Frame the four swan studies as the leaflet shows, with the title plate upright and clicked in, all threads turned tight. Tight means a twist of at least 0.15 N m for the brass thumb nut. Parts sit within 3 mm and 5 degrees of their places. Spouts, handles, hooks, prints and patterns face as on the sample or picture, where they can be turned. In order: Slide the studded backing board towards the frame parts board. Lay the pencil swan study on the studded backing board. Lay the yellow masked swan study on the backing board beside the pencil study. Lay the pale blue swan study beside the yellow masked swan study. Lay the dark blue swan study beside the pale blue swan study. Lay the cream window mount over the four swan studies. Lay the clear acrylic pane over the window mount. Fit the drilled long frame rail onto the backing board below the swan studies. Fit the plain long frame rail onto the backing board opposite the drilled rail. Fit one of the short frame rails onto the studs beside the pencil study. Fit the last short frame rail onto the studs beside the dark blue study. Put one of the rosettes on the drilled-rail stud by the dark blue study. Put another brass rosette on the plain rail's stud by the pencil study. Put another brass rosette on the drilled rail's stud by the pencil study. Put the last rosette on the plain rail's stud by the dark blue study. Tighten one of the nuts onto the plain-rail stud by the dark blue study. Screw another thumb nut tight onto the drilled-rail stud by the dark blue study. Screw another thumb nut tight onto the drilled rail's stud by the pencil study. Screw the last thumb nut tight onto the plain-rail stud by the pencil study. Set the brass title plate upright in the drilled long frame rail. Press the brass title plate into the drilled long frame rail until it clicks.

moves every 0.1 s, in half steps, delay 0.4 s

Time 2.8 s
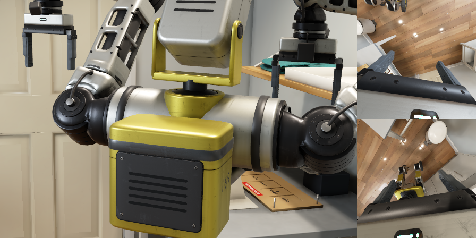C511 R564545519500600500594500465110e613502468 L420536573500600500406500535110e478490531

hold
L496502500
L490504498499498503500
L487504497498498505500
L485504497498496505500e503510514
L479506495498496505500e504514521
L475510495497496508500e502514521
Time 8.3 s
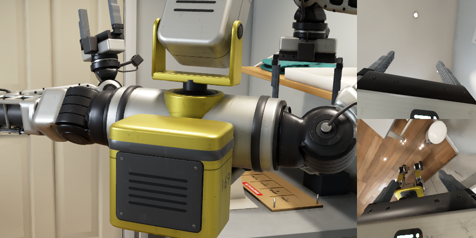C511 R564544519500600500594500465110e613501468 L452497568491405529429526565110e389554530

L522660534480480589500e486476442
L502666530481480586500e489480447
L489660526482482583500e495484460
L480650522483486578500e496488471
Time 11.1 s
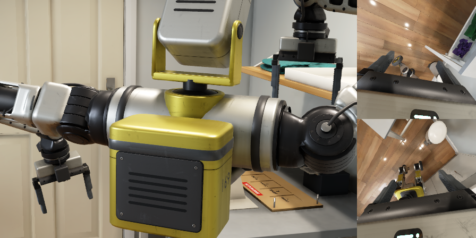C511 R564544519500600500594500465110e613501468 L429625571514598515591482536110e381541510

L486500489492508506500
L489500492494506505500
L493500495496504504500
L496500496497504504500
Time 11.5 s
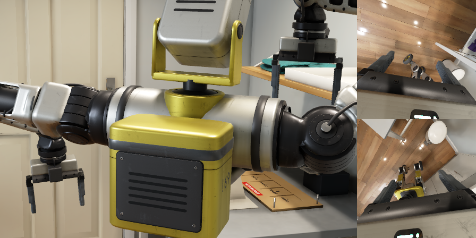C511 R564544519500600500594500465110e613501468 L424625568505600506596494528110e382542511

hold
L500500500
hold
hold
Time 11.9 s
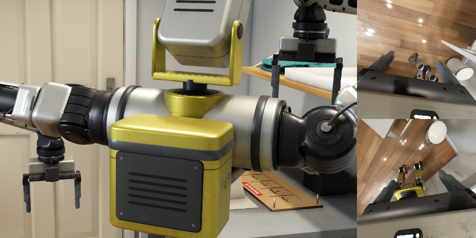C511 R564544519500600500594500465110e613501468 L421625566501600501597499523110e382542512

hold
B501500505
B503500514
B505500525
L498502501 B507500536
L497500499 B509500546
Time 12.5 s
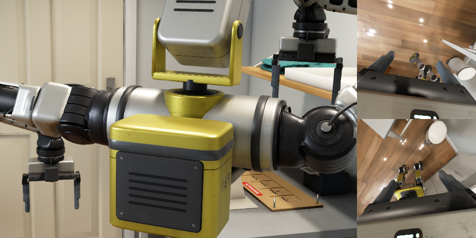C511 R564544519500600500594500465110e613501468 L421625565500600500597500522110e382542512

R498500501 B510501554
B512501561
B513501568
B514501573
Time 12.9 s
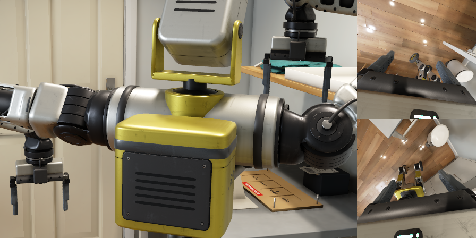C511 R560544527500600500596500473110e613501477 L413625560500600500595500531110e379542505

R500500502 L500500498500498500500 B515501577
B515501579
B515501579
B515501578
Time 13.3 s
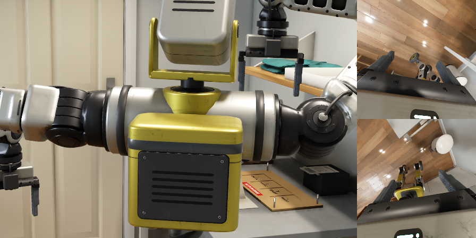C511 R547544542500600500600500492110e610501502 L397625547500600500587500548110e375542487

B515501575
B514501571
B512501566
R500500498 L500500500 B511501559
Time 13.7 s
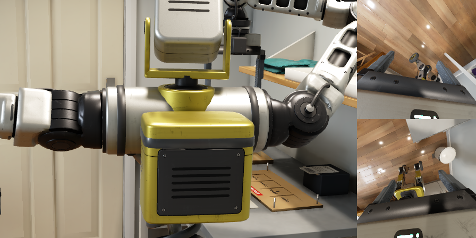C511 R529544557500600500599500516110e599501533 L381625526500600501573500568110e374541463

B510500550
L499500502 B508500541
B506500532
B504500521
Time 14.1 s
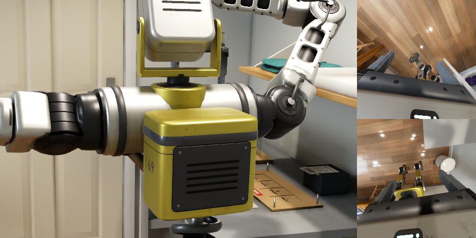C511 R509544567500600500593500537110e582501559 L372625505500600500557500582110e378541441

B502500510
R504500501 L501500503498502499500 B506500500
B519500493
L498500504500500500500 B535500488
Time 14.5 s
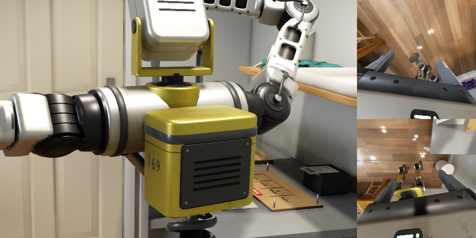C511 R498544570500600500588500547110e570501572 L369625493500600500547500588110e383542429

L498502506 B547500484
B552499483
R500500500 B549499484
B538499488
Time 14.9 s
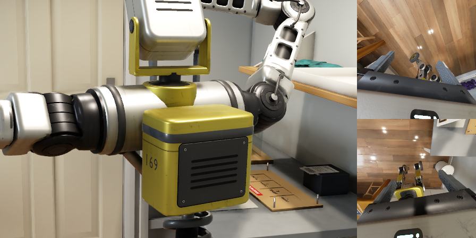C511 R497544574500600500588500547110e568502576 L367625498500600500548500588110e381542431

B522500493
hold
hold
B499500500
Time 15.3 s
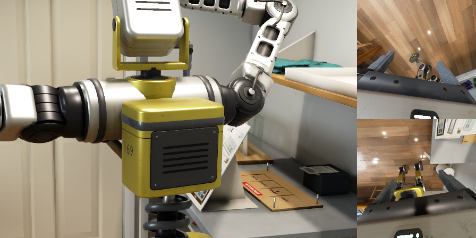C511 R491544594500600500591500542110e562502591 L357626524500600500552500585110e369542456

B502500499
B504500498
B505500498
B506500498
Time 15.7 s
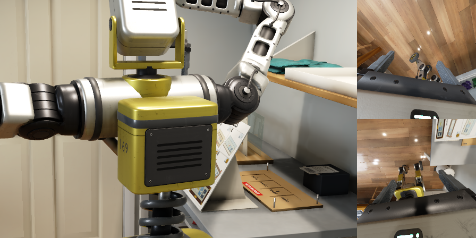C511 R490544596500600500591500542110e561502595 L356625528500600500553500585110e366542462

B507500498
B507500498
B508500498
B508500497
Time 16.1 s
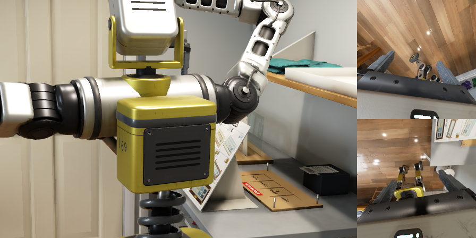C511 R490544598500600500591500541110e561501596 L355625530500600500553500585110e365542464

B509500497
B509500497
B510500497
B510500496
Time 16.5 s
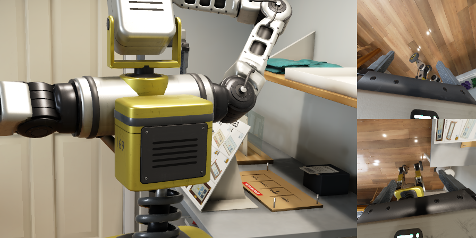C511 R489544601500600500591500541110e560501598 L354625534500600500554500584110e364542468

B510500496
B510500496
B511500497
B511500497
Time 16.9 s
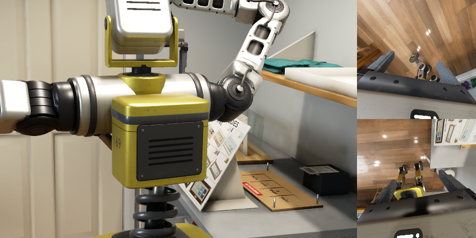C511 R488544605500600500592500540110e559501601 L353625539500600500554500584110e362542472

B511500496
B511500496
B510500497
B510500497
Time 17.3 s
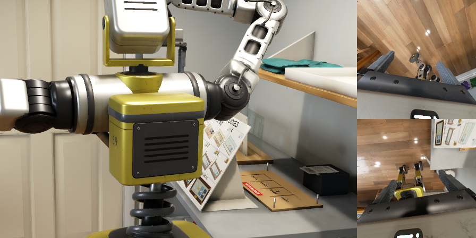C511 R487544609500600500592500539110e558501605 L351625544500600500555500583110e359542478

B510500497
B509500497
B509500497
B508500497
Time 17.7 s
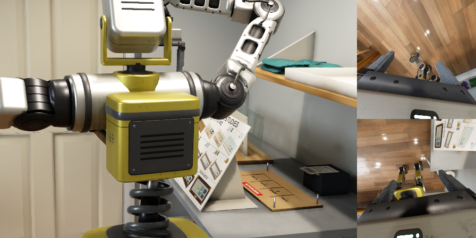C511 R486544613500600500593500538110e557501608 L350625550500600500556500583110e357542483

B508500497
B507500497
B506500498
B505500499
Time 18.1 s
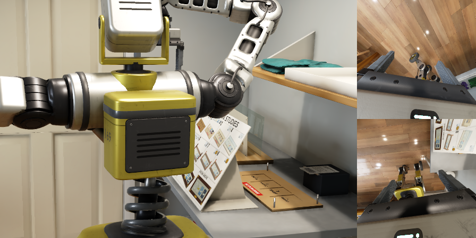C511 R486544617500600500593500537110e557501611 L348625555500600500557500582110e355542488

B504500499
B504500498
hold
B502500500
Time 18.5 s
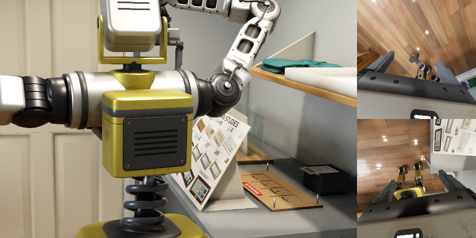C511 R485544619500600500593500536110e556501613 L347625559500600500558500582110e354542492

hold
hold
hold
hold
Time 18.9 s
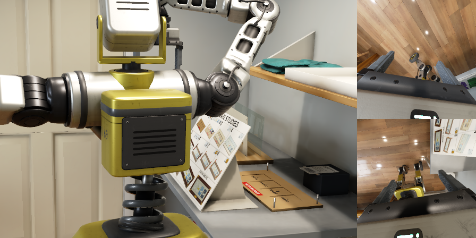C511 R485544621500600500593500536110e556501614 L347625560500600500558500582110e353542494

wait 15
B500500502
B500500511
B500500526
R498500499 L499500498 B500500541
B500500554
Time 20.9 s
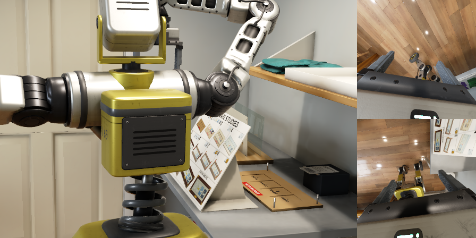C511 R485544621500600500593500536110e556501615 L347625560500600500558500582110e353542494

R498500499 B500500563
L501500498 B500500569
B500500571
B500500570
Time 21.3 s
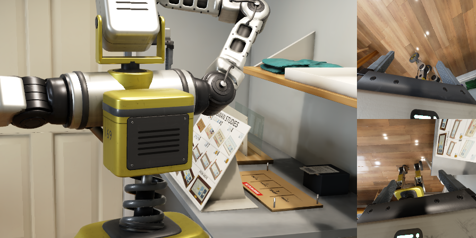C511 R477544621500600500590500544110e550501620 L345625548500600500550500587110e356542486

B500500565
B500500557
B500500546
L499500502 B500500533
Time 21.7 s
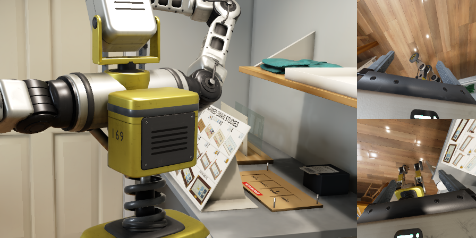C511 R459544620500600500578500562110e531501634 L345625521500600500531500595110e369542462

B500500518
R501500501 L500500503 B501500503
L500500503 B506500492
B513500485
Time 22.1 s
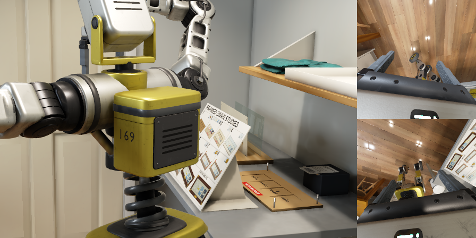C511 R446544616500600500567500574110e513501642 L350625500500600500515500599110e383542445

B520500479
B527499472
R502500501 L499500502 B533499465
L499500504 B539498458
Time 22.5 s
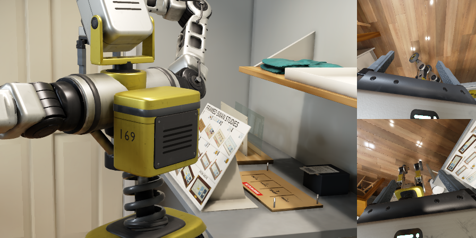C511 R445544617500600500567500574110e510501643 L349625501500600500515500599110e385542444

B544498452
B550498447
B554497442
B559496437
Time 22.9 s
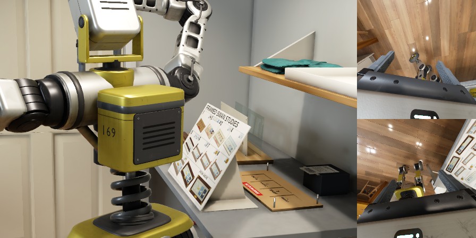C511 R443544628500600500574500568110e511502648 L337625521500600500524500597110e369542459

B562496432
B566496429
B568496426
B570495424
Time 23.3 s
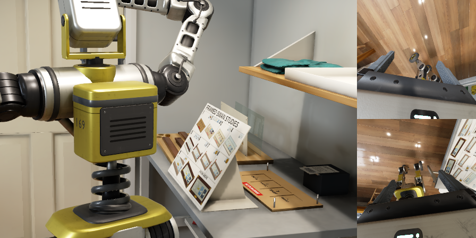C511 R443544648500600500584500554110e514502656 L321626561500600500540500592110e343542492

B571495422
L502498502 B573494422
R502500500 B573495422
B572495422
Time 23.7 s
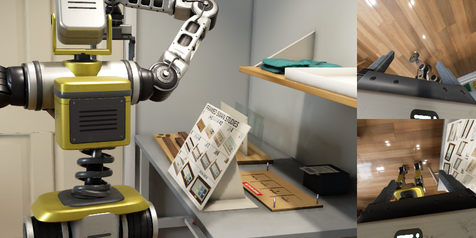C511 R449544674500600500594500535110e519502666 L310626616500600500559500581110e318542542

B570495423
B569495425
B567495428
B564496431
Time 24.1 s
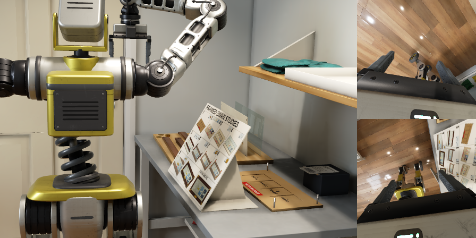C511 R461544700500600500599500512110e528502675 L313625676500600500576500565110e303542603

L500500498 B560496435
B556497439
B551497444
R500500500 B546498450
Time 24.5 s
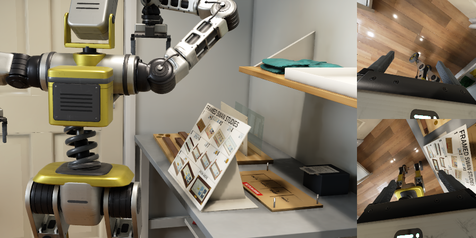C511 R478544721500600500599500489110e538502682 L328625731500600500589500546110e302542663

B540498456
B535499463
R499500498 B529500469
L499500498 B522500476
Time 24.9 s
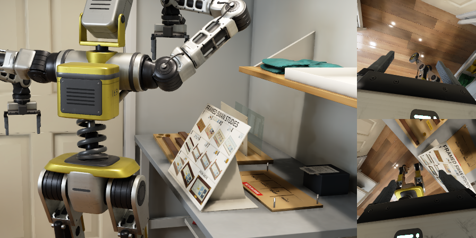C511 R495544735500600500596500472110e547502686 L349626772500600500596500529110e312542711

L498500496 B515500483
L497498495 B509500490
hold
B500500495
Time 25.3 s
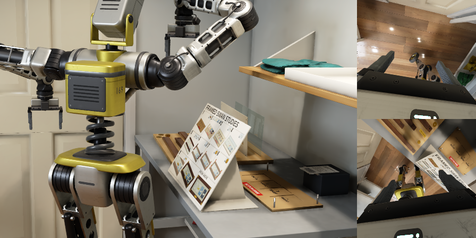C511 R506544742500600500592500461110e553502688 L365626794500600500598500519110e323542740

B499500488
R500500500 B500500480
L501500502 B501500473
B501500466
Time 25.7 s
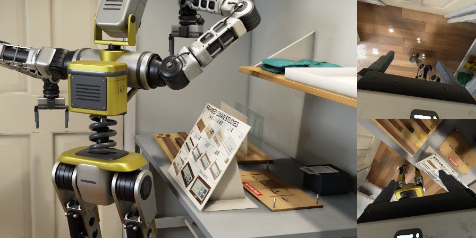C511 R509544743500600500591500459110e555502688 L369625799500600500599500516110e326542748

L501500502 B500500460
L503500500 B500500454
B500500447
R502500499 B500500442
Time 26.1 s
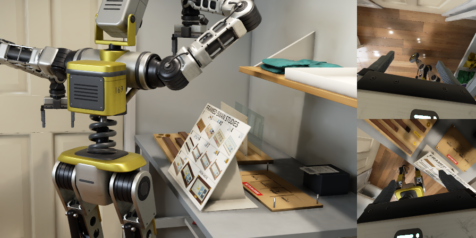C511 R512544738500600500588500453110e554502682 L376625803500600500600500510110e329542754

B500500437
B500500432
B500500428
B500500425
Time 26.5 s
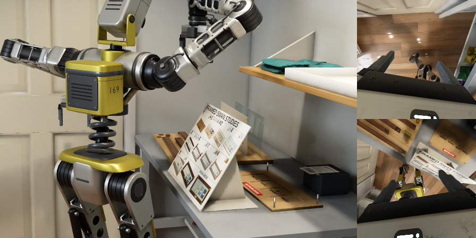C511 R519544727500600500580500441110e552502667 L394626812500600500600500495110e339542769

B500500422
L502500501 B500500419
B500500417
B500500417
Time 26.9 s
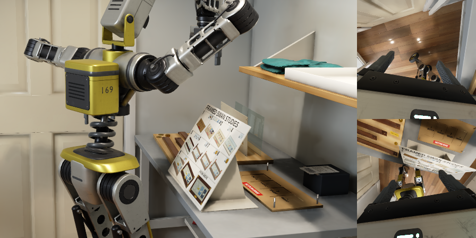C511 R525544710500600500566500425110e545502645 L421625819500600500597500474110e358542788

B500500416
B500500416
B500500417
B500500419
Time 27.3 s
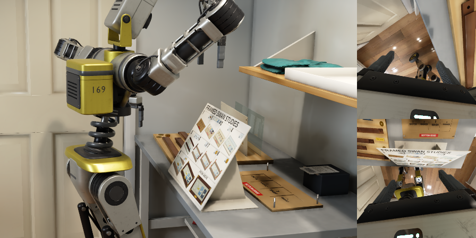C511 R527544689500600500546500411110e531502621 L453626820500600500587500451110e384542806

B500500421
B500500423
B500500426
B500500430
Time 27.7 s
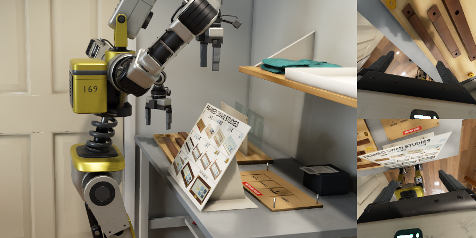C511 R525544668500600500522500402110e511502601 L486625813500600500572500431110e415542817

L498500500 B500500435
B500500440
B500500445
B500500450
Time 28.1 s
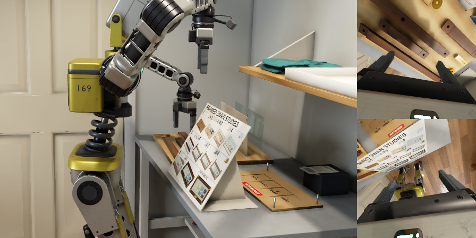C511 R517544650500600500499500400110e489502587 L513625800500600500555500416110e446542819

B500500456
B500500463
R501500502 B500500470
L498500501 B500500477
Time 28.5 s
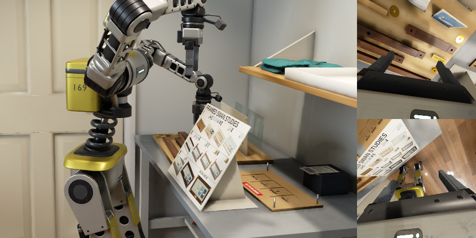C511 R509544637500600500481500402110e469502580 L531625786500600500539500408110e470542816

B500500484
L499500503 B500500491
hold
hold
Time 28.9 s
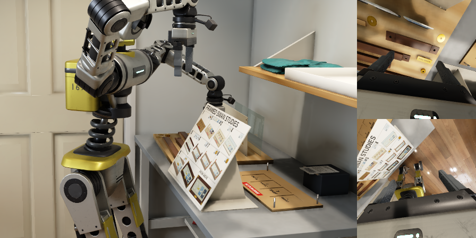C511 R503544630500600500471500404110e456502578 L541625776500600500529500404110e484542812

hold
hold
E501500
E515504
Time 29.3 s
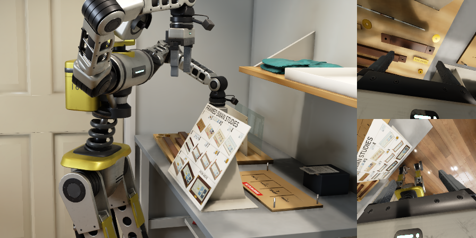C511 R502544629500600500469500405110e452502578 L543625774500600500526500404110e488542811

E541512
E575521
E606530
E628536
E637538
E632536
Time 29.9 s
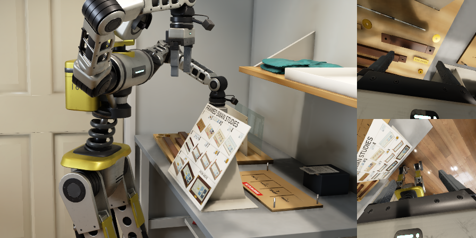C511 R502544629500600500469500405110e452502578 L543625774500600500527500404110e488542811

E612531
E581523
hold
hold
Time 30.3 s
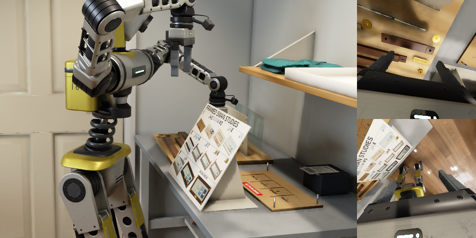C511 R502544629500600500469500405110e452502578 L543625774500600500527500404110e488542811

hold
hold
hold
hold
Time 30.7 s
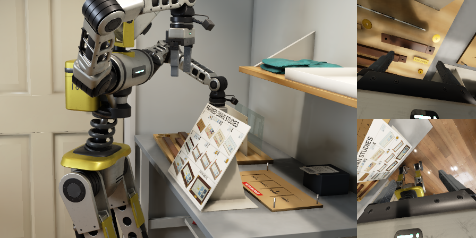C511 R502544629500600500469500405110e452502578 L543625774500600500527500404110e488542811

hold
L510504480
L523506455500500500495
L536510431
L544512414500500500474
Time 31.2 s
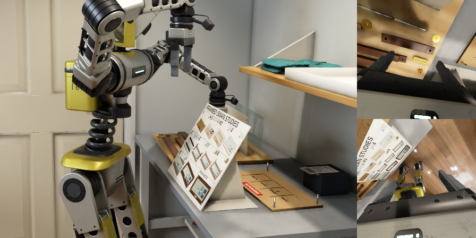C511 R502544629500600500469500405110e452502578 L543625774500600500527500404110e488542811

L549514406
L550514404500500500472
L548514403
L548514403500500500485
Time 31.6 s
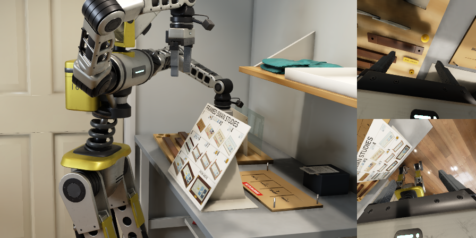C511 R502544629500600500469500405110e452502578 L548627763500600500526500404090e495548809

L550514404
L550514404
L548514403e563528417
L548514403
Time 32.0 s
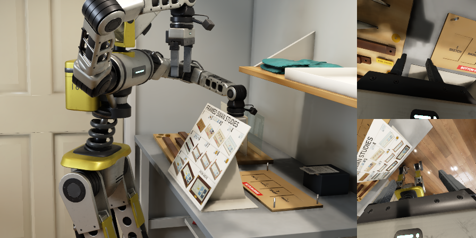C511 R502544629500600500469500405110e452502578 L559630742500600500526500404037e513562799

L547512409
L541512419
L531510439
L520506461
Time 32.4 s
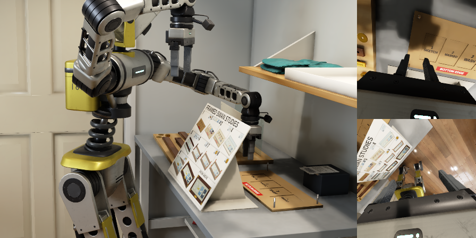C511 R502544629500600500469500405110e452502578 L570633721499600500526501404036e528571782

L510502480498498499500
hold
hold
hold
